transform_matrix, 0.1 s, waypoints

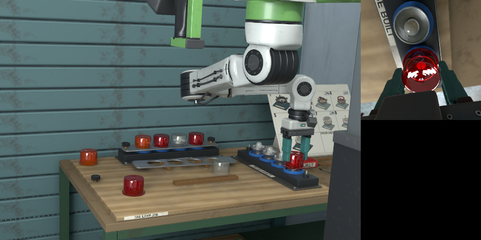R 528 -259 93, 0 0 -100, 0 -100 0, 57. Base. Camera -745 737 511, 89 -41 -20, -41 -91 5
matrix: 1.000 -0.004 0.002 0.528 -0.004 -1.000 0.001 -0.259 0.002 -0.001 -1.000 0.093; gripper: 0.057
base: 0.000 0.000 0.000

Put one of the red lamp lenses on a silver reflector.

matrix: 1.000 0.005 0.003 0.527 0.005 -1.000 0.002 -0.259 0.003 -0.002 -1.000 0.089; gripper: 0.051
base: 0.001 0.000 0.000
